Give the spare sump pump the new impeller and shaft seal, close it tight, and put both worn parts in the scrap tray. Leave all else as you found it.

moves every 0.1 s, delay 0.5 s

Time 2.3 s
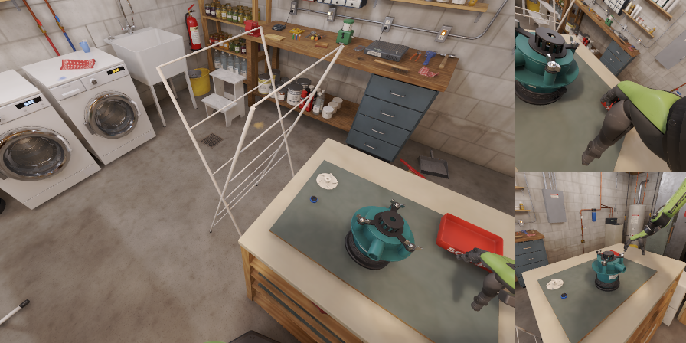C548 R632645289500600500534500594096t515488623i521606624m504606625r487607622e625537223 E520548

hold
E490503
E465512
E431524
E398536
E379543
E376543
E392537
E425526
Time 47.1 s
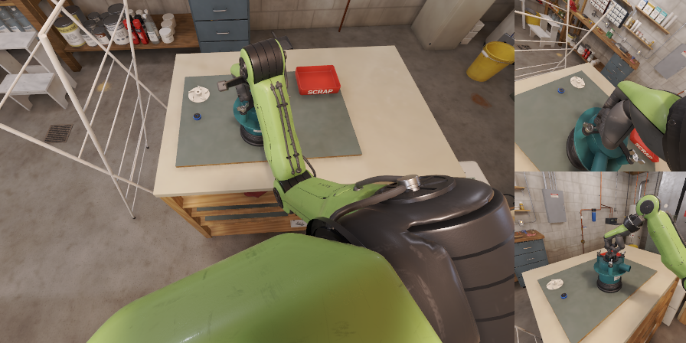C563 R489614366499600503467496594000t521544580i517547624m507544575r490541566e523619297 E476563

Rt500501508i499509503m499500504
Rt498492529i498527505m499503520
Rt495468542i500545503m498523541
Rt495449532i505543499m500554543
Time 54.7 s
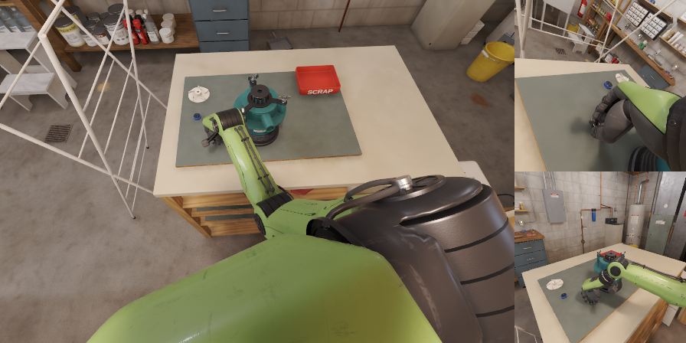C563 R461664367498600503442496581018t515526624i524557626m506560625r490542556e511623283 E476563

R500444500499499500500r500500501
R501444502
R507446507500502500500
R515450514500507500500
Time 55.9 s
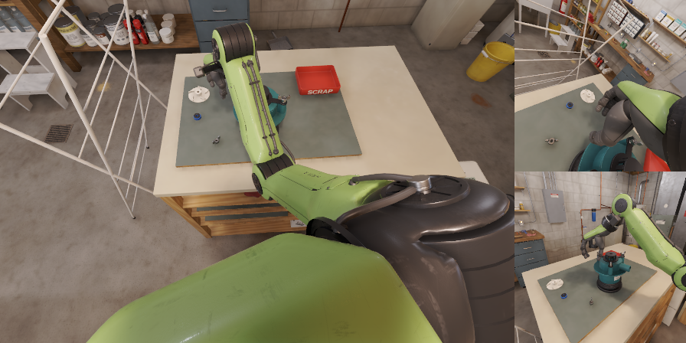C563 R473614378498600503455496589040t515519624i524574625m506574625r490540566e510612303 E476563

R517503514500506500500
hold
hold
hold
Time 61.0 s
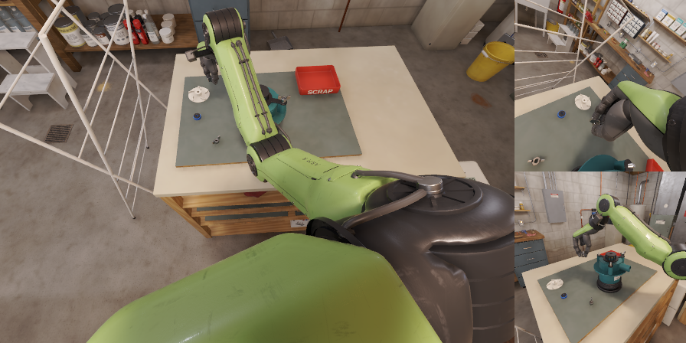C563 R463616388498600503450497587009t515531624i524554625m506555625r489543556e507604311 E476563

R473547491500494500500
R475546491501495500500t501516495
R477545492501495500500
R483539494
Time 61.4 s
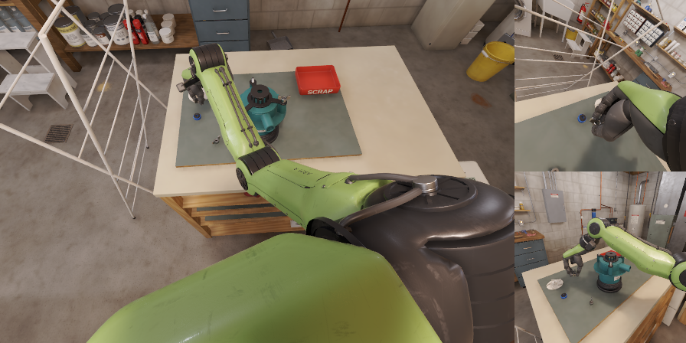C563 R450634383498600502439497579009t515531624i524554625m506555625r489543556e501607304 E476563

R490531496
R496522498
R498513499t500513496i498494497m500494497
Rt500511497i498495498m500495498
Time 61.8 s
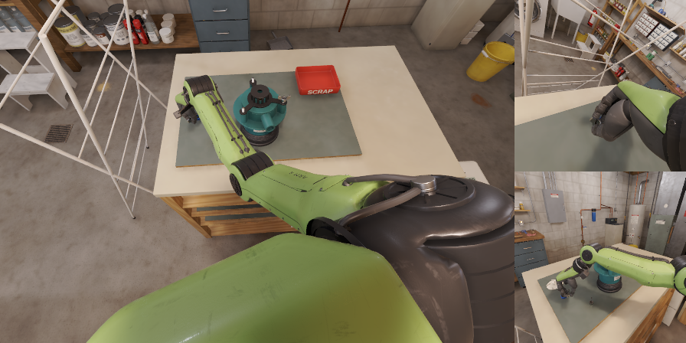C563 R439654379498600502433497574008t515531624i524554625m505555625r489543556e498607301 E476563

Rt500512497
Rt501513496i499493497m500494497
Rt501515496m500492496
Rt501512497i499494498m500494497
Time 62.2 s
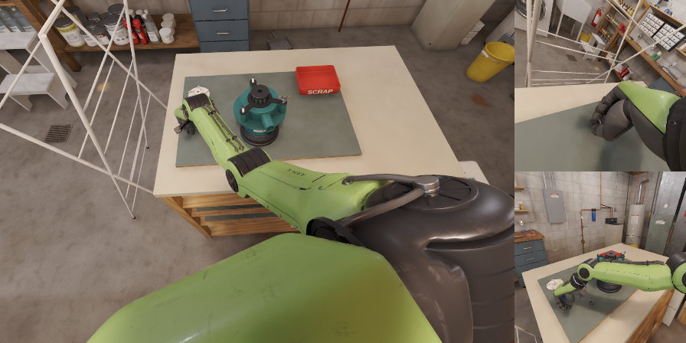C563 R435666378498600502431497573008t515531624i524554625m505555625r489543556e496605302 E476563

Rt500504499i499499500m500498499
Rt500499500i499501500m500501500
Rt500498500i499503500m500502500
Rt500496500i500503500m499503500
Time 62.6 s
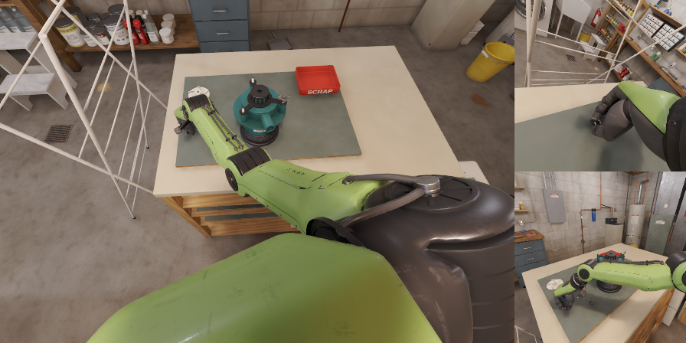C563 R435666378498600503431496573009t515531624i524554625m506555625r489543556e496605303 E476563

R501498499t500495500i500504500m499504500
R501493499t500486500i500515500m500516500r500498504
R500487500500499500500t500486500i500516500m501516500r501497506
R501482500t500494500m501511500r501498507
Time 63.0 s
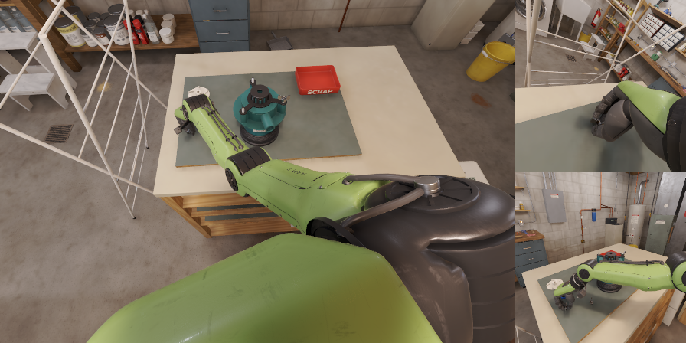C563 R435666378497600503431496573011t515530624i524556625m506557625r489543556e496605303 E476563

R506474500500500500500t500501500i500504500r500500506
R513466499500501500500
R521460499500503500500r500500502
R526457499500504500500
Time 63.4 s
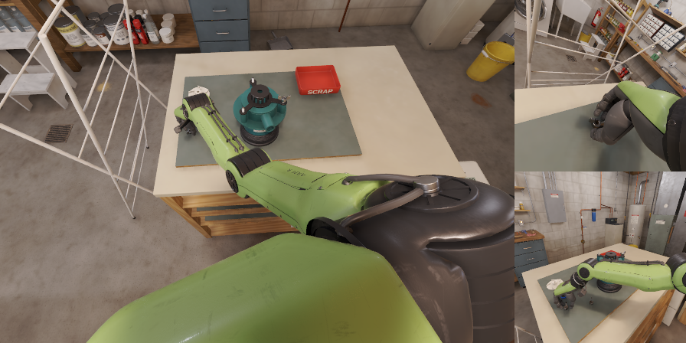C563 R435664378498600502431497572031t515521624i524567626m505568625r489541558e496605302 E476563

R528457500499505500500
R529457500499506500500
R529456500499507500500
R530456500500507500500
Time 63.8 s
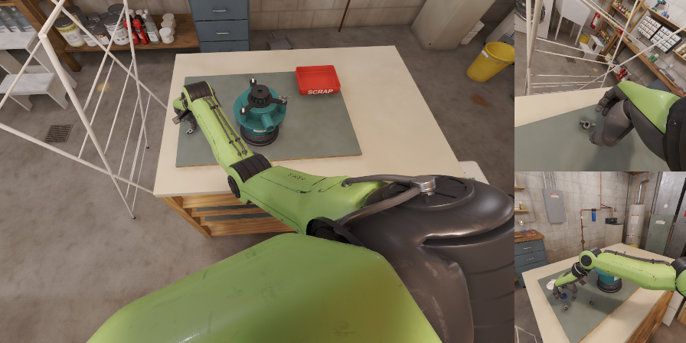C563 R439652378497600503431496573040t515519624i524574626m506574625r490541565e497608299 E476563

R532457500500508500500
R534461500499509500500
R540471500499512500500
R547481500500514500500
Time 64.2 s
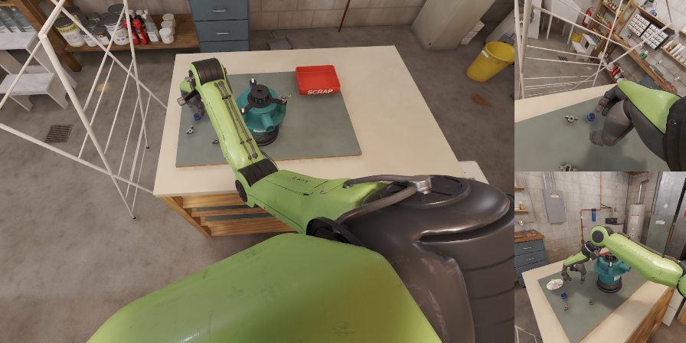C563 R451634377497600502437496578040t515519624i524574626m506574625r490540566e501611298 E476563

R551492499500516499500
R552497499499517499500
R551500499499518499500
R550500499500518499500
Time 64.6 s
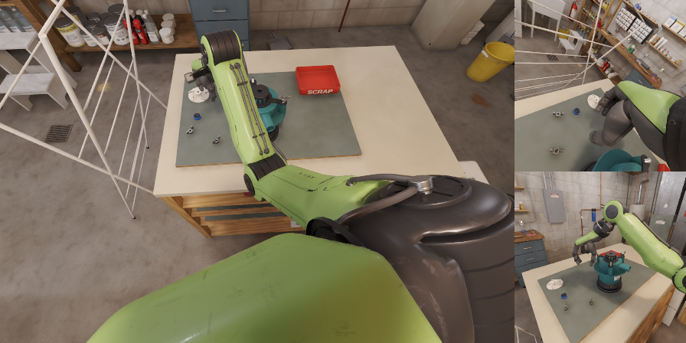C563 R464617377497600503448496585040t515519624i524574626m506574625r490540566e506611302 E476563

R548500499500518499500
R547500499500518499500
R545500499500518499500
R543500499500517499500
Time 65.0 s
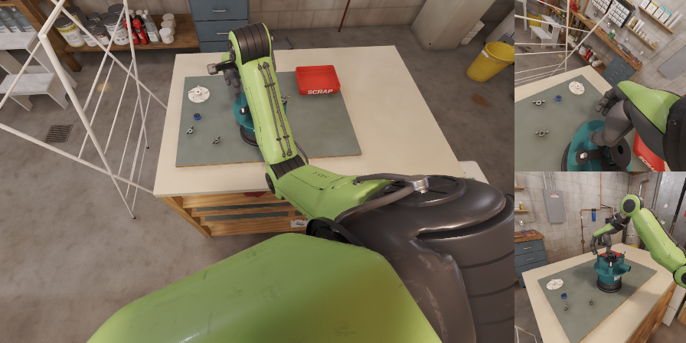C563 R485614377498600503469497595040t515519624i524574626m506574625r490540566e518614304 E476563

R539502500500516499500
R532504500500513499500
R519503500500508499500
hold
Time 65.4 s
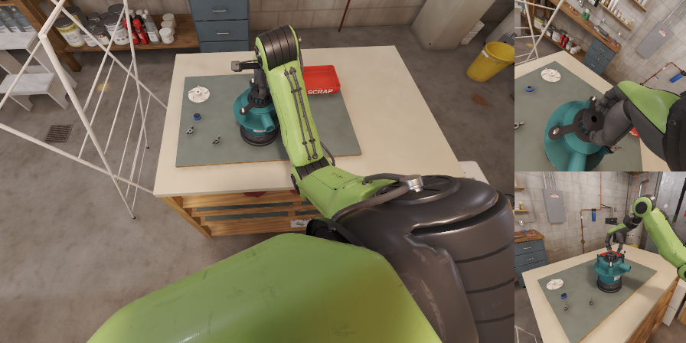C563 R505614376499600503495496600040t515519624i524574626m506574625r490540566e533616304 E476563

hold
hold
hold
R501505500500500500500t500503500i500495500m500496500
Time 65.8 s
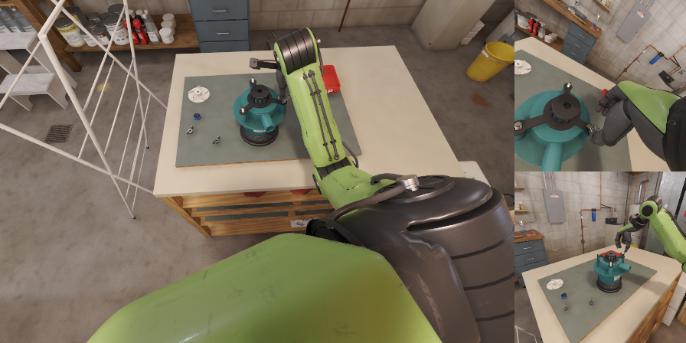C563 R520615376501600504516496599040t515519624i524574626m506574625r490540566e546616304 E476563

R500510501t500504500m500495500
R500515501t500504500i500494500m500495500
R499515500500499500500t500503500i500494500m500495500
R499513499t500503500i500494500m500495500
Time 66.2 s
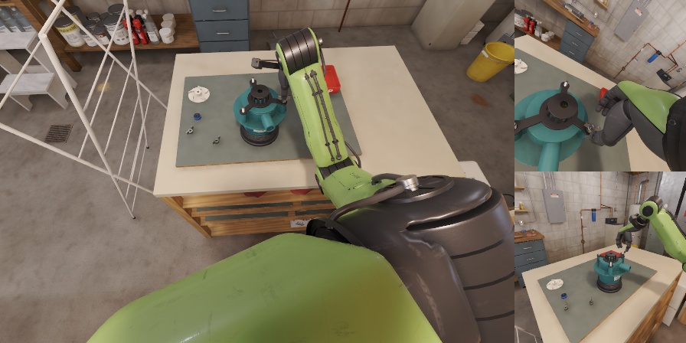C563 R520615376501600504517496599040t515519624i524574626m506574625r490540566e548616304 E476563

R500508500t500503500i500494500m500495500
R500504500t500504500i500494500m500495500
Rt500504500i500494500m500495500
Rt500504501i500494500m500495500
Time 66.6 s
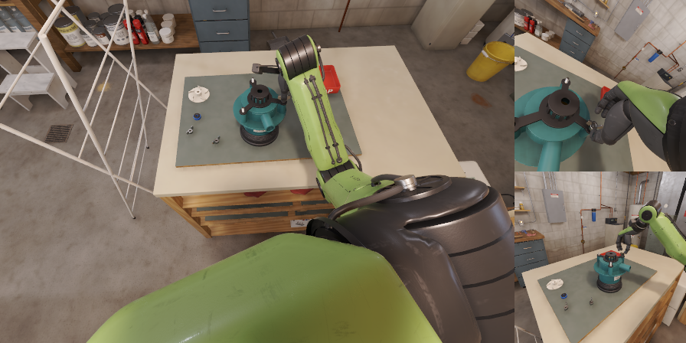C563 R521619376501600503517497599030t515523624i524568626m506569625r490540566e548617302 E476563

Rt500504501i500494500m500495500
Rt500505500i500494500m500494500
Rt500502499i500498499m500494499
Rt500504499i499496499m500499499
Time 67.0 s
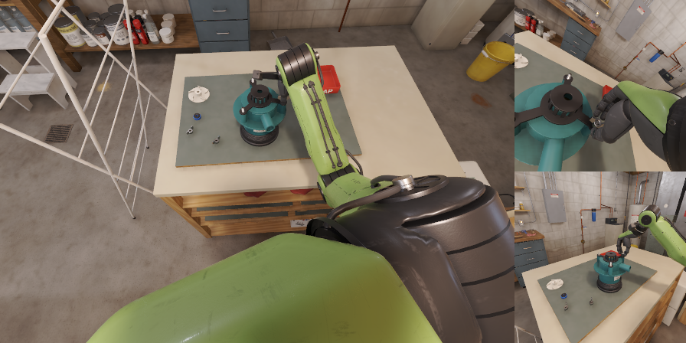C563 R520622376500600503516497599020t515527624i524560626m506563626r490540566e549618300 E476563

Rt501511497i498494498m500497498r500500499
Rt501517495i498491497m500495497r500500497
Rt502519495m499493497
Rt502518495i498490496r500500497
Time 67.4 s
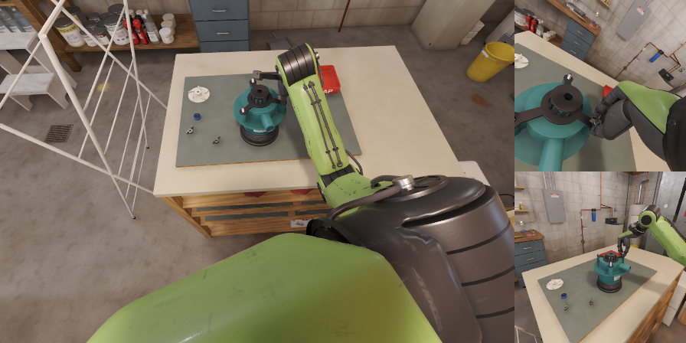C563 R520622376500600503516496599011t515530625i524555627m506557626r490540566e549618300 E476563

R500495500m499492496r500500497
R500490500
R500484500500501500500t503518494r500500497
R502480500500502500500
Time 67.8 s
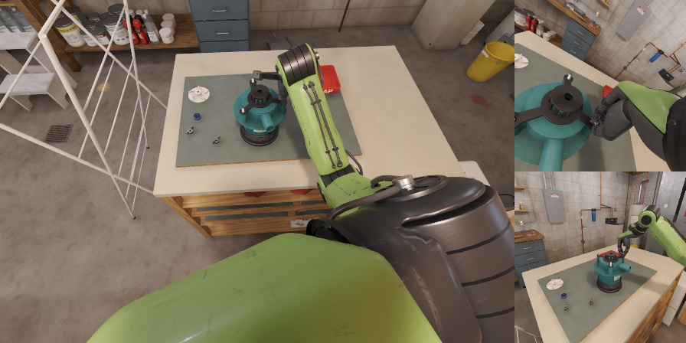C563 R520622376500600503516497599009t514531624i524554626m507556625r490540564e549618300 E476563

R512479501500506500500t503519494r500501497
R523481502500512499500i497490496m500492496
R533489503500516500500
R539498503500518499500r500501499
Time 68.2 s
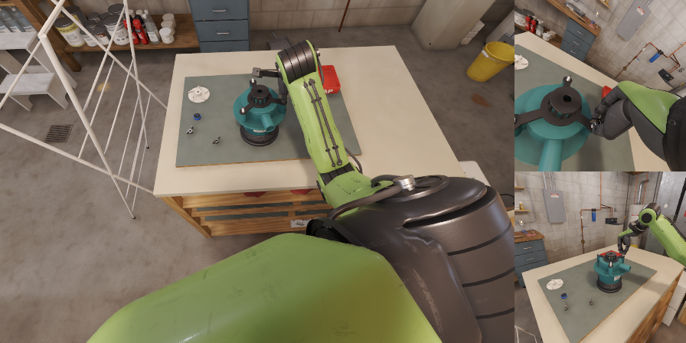C563 R520620376501600503516497599008t514532625i525553626m506556625r490540560e549618301 E476563

R541509503500519499500
R541518503500519499500
R540528503501518499500t504519494i496490496r500501499
R540535502501516499500
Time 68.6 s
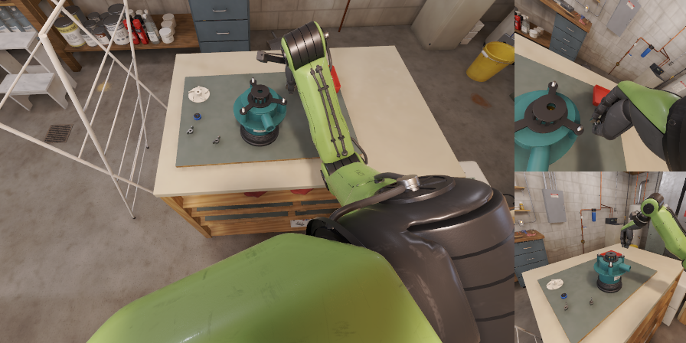C563 R527612377501600503528496596008t514532625i525553626m506556625r490541557e551614306 E476563

R539539502501515499500
R539540502500514499500
R539540503500514499500
R538539503501513500500
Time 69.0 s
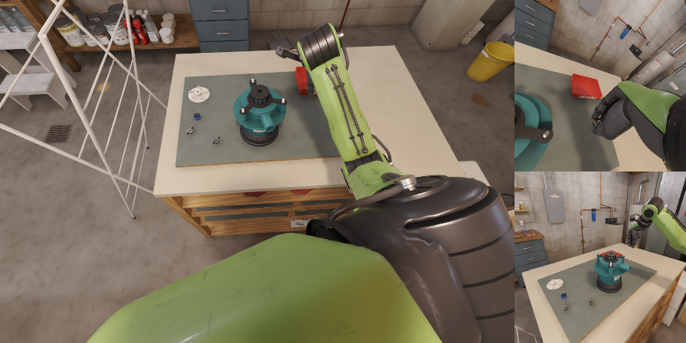C563 R543617378503600503552496585008t514532625i525553626m506556625r490542556e562611305 E476563

R538539503501512500500
R538539502500511500500
R538539502500511500500
R534537502501509501500
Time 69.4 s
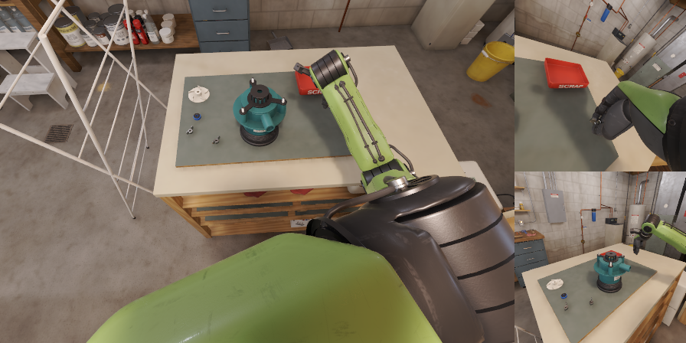C563 R560633379505600502569495572008t515532625i524554626m506556625r490543556e572611298 E476563

R526534501501505501500
R516529500500501501500
R507520500
R502512500500499501500
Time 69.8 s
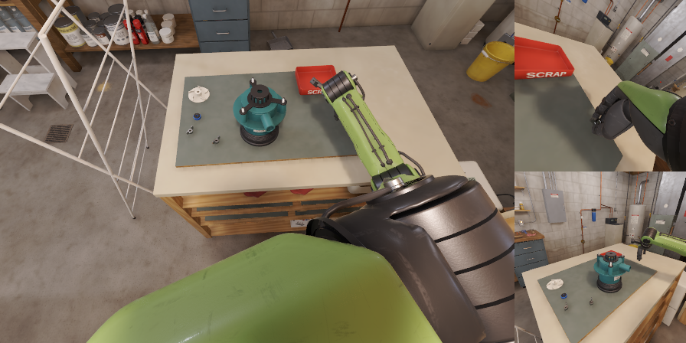C563 R576650381505600502581495558008t515532625i524554626m506556625r490543556e577610295 E476563

R500505500
hold
hold
Rt501509498i499494498m500496499
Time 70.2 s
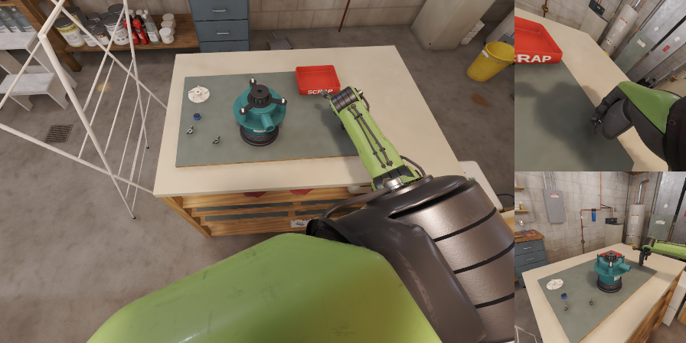C563 R585664381504600502585496553008t515532625i524554626m506556625r490543556e578610294 E476563

Rt499500500i500499500m500499500
Rt500498500i500501500m500501500
R501499499t500497500i499502500m500502499
R501489499500504500500t500495500i499503499m500503499
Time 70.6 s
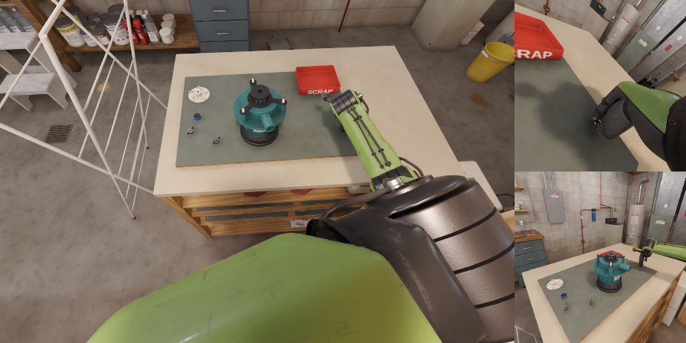C563 R585666382503600502584497554008t515532625i524554626m506556625r490543556e577611294 E476563

R499478499500508500500t500492500i500511499m500508500r500499503
R490468500500505499500t501486500i500519499m500516500r500498506
R479465499500498499500t501481499i500524499m500522500r500497506
R468462499500491499500t500477500i500525500m500524500r500499506
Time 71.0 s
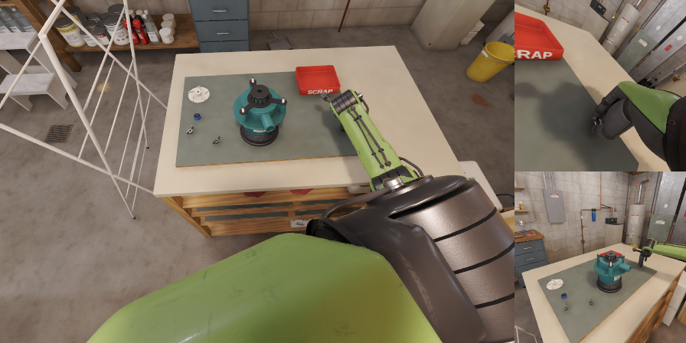C563 R585666382503600502584497554011t515532624i524556627m506558626r490543556e577611294 E476563

R462462499500487499500t500484500i500517500m500518500r500500504
R458462500499485500500t500493500r500500503
R457463500499484500500m500503500r500500502
R457463500499483500500
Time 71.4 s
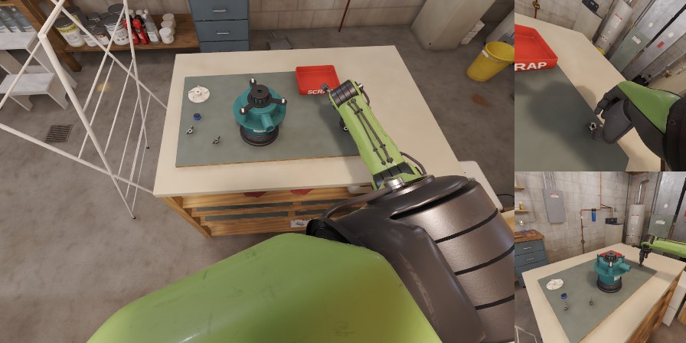C563 R583656381504600502587496548036t515519625i524571626m506571625r490541560e578610295 E476563

R457462500500483500500
R457462500500483501500
R456463499499482501500
R457467499499482500500
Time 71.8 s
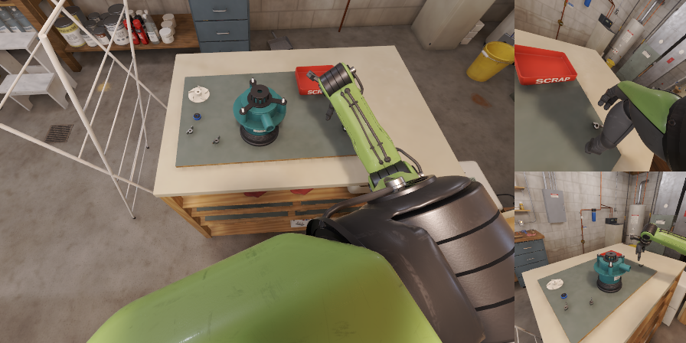C563 R567640381504600503577495564076t515502625i524592626m506592625r490540565e576610296 E476563

R457472500500481501500
R457482500500481501500
R457490499499481501500
R457496499499481501500
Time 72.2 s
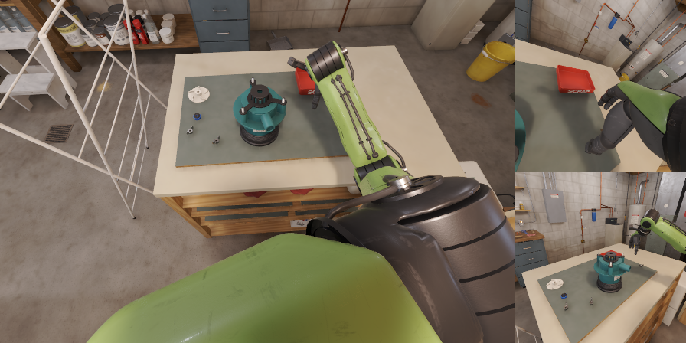C563 R550624381503600503559495581076t515502624i524592626m506592625r490540566e569611301 E476563

R456499500500481501500
R455501500500480500500
R456501499500481500500
R459501499500483501500
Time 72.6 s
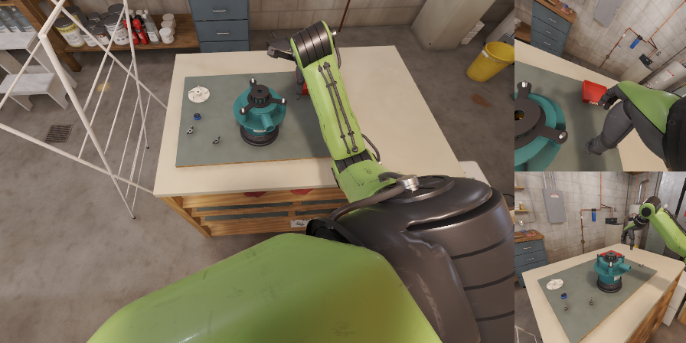C563 R532614380502600504535496594076t515502624i524592626m506592625r490540566e557612306 E476563

R464502499500486501500
R478501500500491500500
hold
R499500500
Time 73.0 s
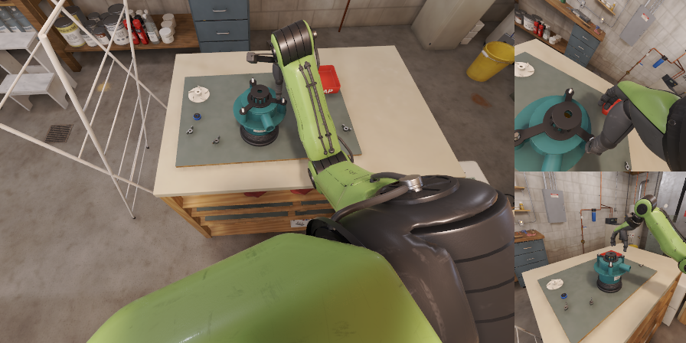C563 R514614380501600503507497600076t515502624i524592626m506592625r490540566e543614307 E476563

hold
hold
hold
hold
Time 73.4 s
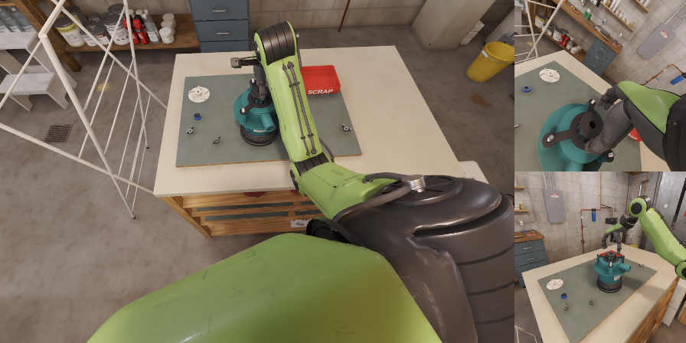C563 R502614380500600503490497599076t515502624i524592626m506592625r490540566e533615306 E476563

R499500499
hold
hold
R500500500
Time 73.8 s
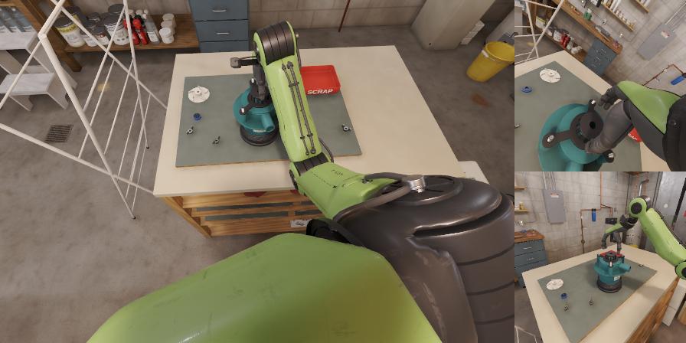C563 R502614380500600503490497599076t515502624i524592626m506592625r490540566e532615306 E476563

hold
R500504501t500505500i500496500m500495500
R499512501500500500500
R499517501t500505500i500496500m500495500
R499516501t500504500i500495500m500495500
R500511500t500504500m500495500
Rt500504500i500495500m500495500
R500501500501500500500t500504500i500495500m500495500
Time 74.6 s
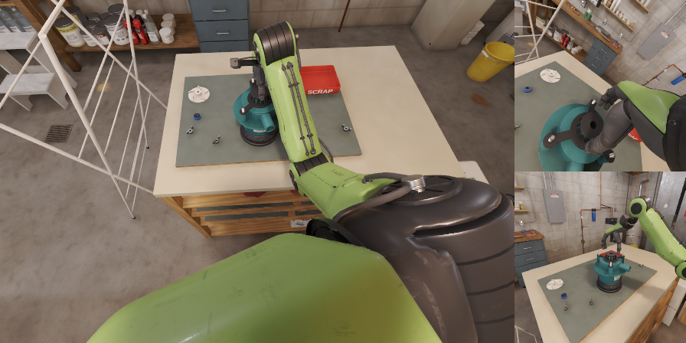C563 R502615380500600503490497599073t515503624i524591626m506591625r490540566e532615306 E476563

Rt500504500i500495500m500495500
Rt500499500i500495500m500495500
Ri500495500m501500500
Rt500505500i500498500m500498499
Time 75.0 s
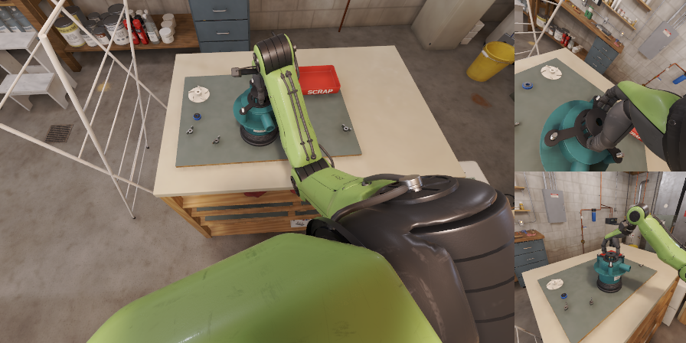C563 R502621380500600503489497599061t515508624i524585625m506584625r490540566e533617303 E476563

Rt501518498i499495499m500493498r500500498
Rt501529495i499490498m500488497r500500497
Rt501530494i499487498m500486496r500500497
Rt501530494i499485498m500484496r500500497
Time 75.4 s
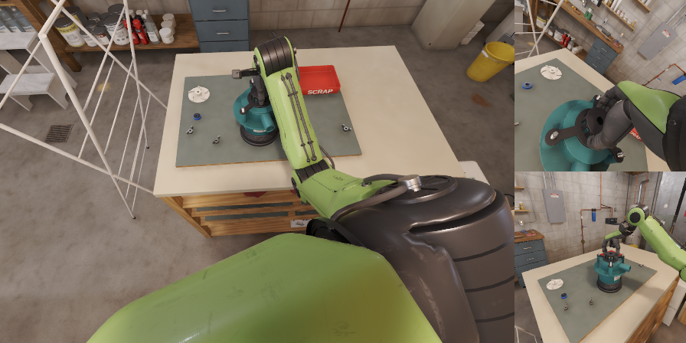C563 R502621380499600504489496599054t515509624i524579626m506579626r490540566e533617302 E476563

R499500500r500500497
Rr500500497
Rr500500497
hold
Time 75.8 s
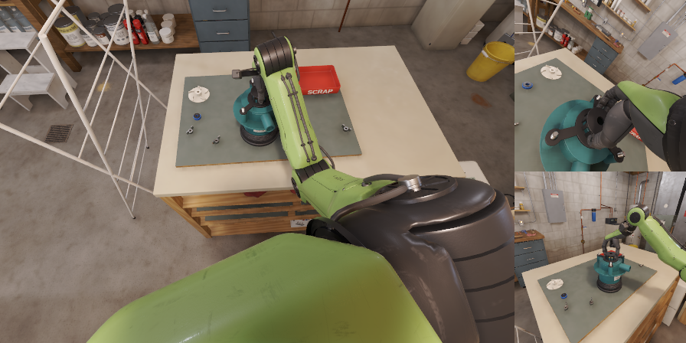C563 R502621380499600504489496599050t516513624i524578625m506578625r490540564e533617303 E476563

R499496500r500501497
R499490500
R499482500
R500475500r500501499
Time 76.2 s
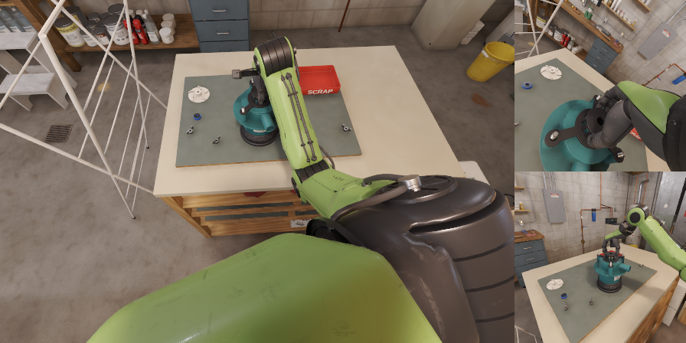C563 R502621380499600504489496599049t516513624i524577625m506577625r490540560e533617302 E476563

R507475502500503500500
R520480507500509500500
R532489511500514499500
R541496514500516499500
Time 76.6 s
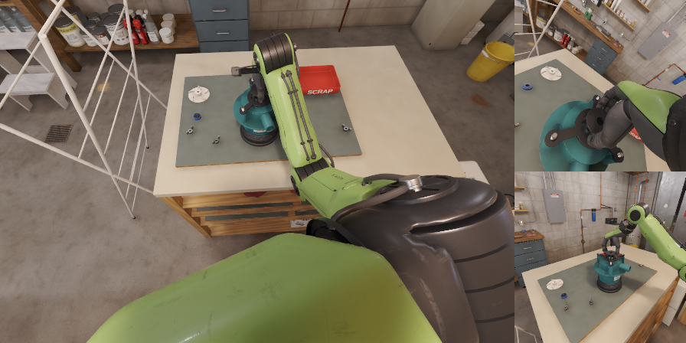C563 R502619380499600504489496599049t516513624i524577625m506577625r490541557e533617303 E476563

R545501516500518499500
R546502517500518499500
R547501517500518499500
R548501516501518499500
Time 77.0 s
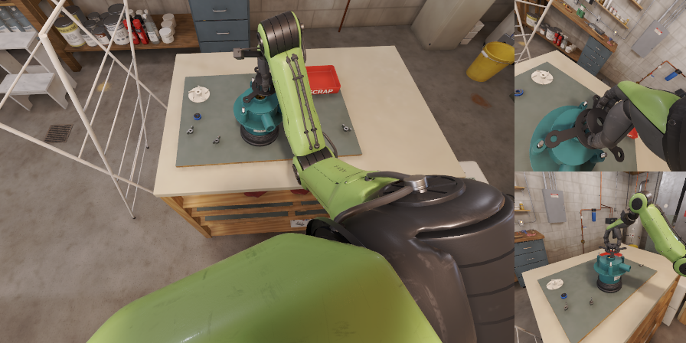C563 R507610382500600504498496600049t515513624i524577625m506577625r490542556e534613309 E476563

R549504516501518499500
R549509516501518499500
R545519515500515499500
R536532512500511499500
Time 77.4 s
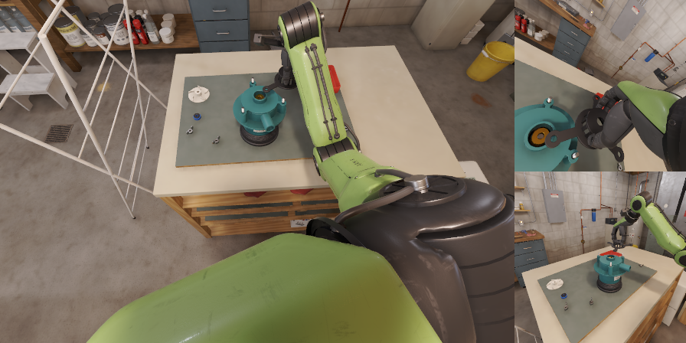C563 R525610389502600503523496597049t515513624i524577625m506577625r490542556e545609312 E476563

R527543509501507500500
R522548507501504500500
R520549505500502500500
R519549505500501500500
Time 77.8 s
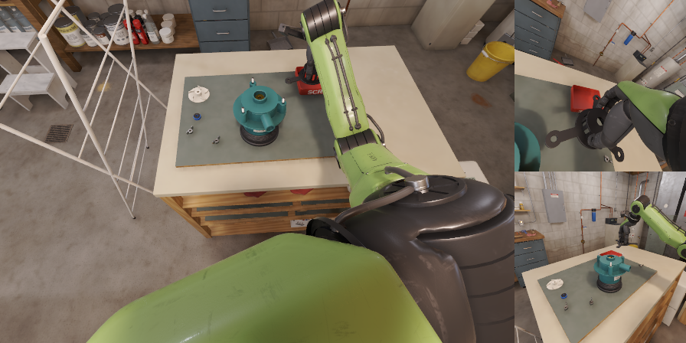C563 R545613396504600503547495588049t515513624i524577625m506577625r490542556e557604314 E476563

R516549505
R513550504501499501500
R508545502501497501500
R503537500500496501500
